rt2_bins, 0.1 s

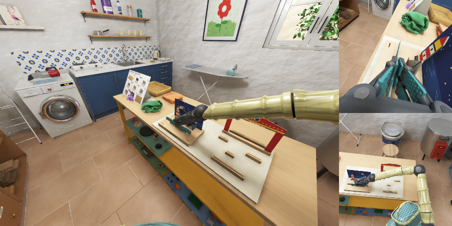R 654 389 95, 12 73 -67, 99 -17 0, 2. Base. Camera 122 53 574, 67 50 -54, 60 -80 0

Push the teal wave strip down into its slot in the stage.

0 128 128 128 128 128 128 255 128 128 128
